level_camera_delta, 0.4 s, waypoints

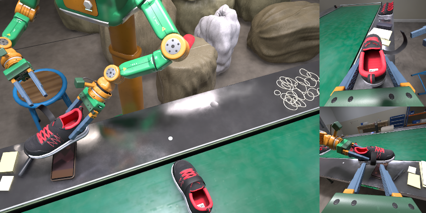R -400 656 545, 60 32 -73, -80 26 -54, 42. L -288 694 455, -67 56 -48, -57 1 82, 65. Camera 839, 0 79 61, 100 -1 0

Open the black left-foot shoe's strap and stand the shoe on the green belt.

R465474541500500500500 L547499495500484500490
